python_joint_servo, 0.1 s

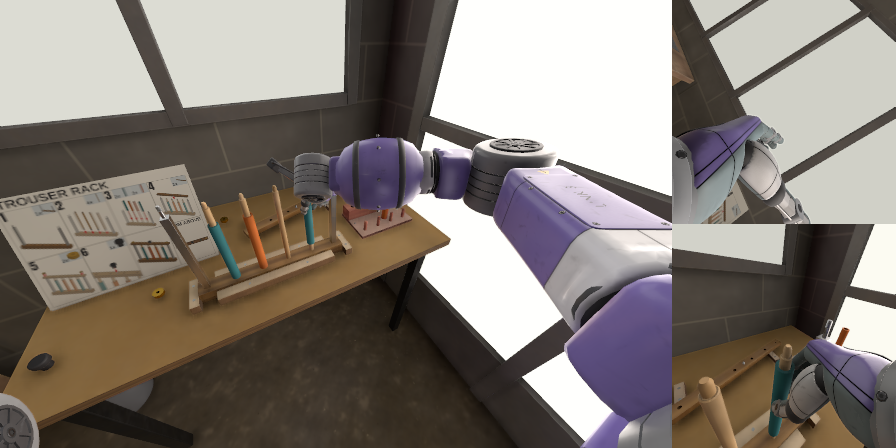R joints 110 43 -93 99 39 -80 127, 638 -194 202, 37 23 -90, 57 -82 3, 17, tips 15 30 124, 24 63 126, 6 61 125, -10 43 56. L joints 79 14 7 128 19 -86 96, 563 215 589, 75 -65 9, -65 -76 0, 96, tips 15 12 123, 21 -106 124, 4 -106 125, -13 -107 122. Torso joints 427. Base. Head -27 40. Camera 164 -38 558, 68 -34 -65, -45 -89 0
right.servo_j([1.926, 0.748, -1.628, 1.728, 0.674, -1.395, 2.218])
right.gripper.move(0.017)
right.move_thumb(0.015, 0.030, 0.124)
right.move_index(0.024, 0.063, 0.126)
right.move_middle(0.006, 0.061, 0.125)
right.move_ring(-0.010, 0.043, 0.056)
left.servo_j([1.375, 0.240, 0.119, 2.226, 0.324, -1.502, 1.678])
left.gripper.move(0.096)
left.move_thumb(0.015, 0.012, 0.123)
left.move_index(0.021, -0.106, 0.124)
left.move_middle(0.004, -0.106, 0.125)
left.move_ring(-0.013, -0.107, 0.122)
torso.move(0.427)
base.move(0.000, 0.000, 0.000)
head.move(-0.467, 0.702)

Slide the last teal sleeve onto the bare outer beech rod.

right.servo_j([1.891, 0.741, -1.645, 1.712, 0.637, -1.366, 2.242])
right.gripper.move(0.003)
right.move_thumb(0.016, 0.037, 0.122)
right.move_index(0.023, 0.059, 0.124)
right.move_middle(0.006, 0.058, 0.124)
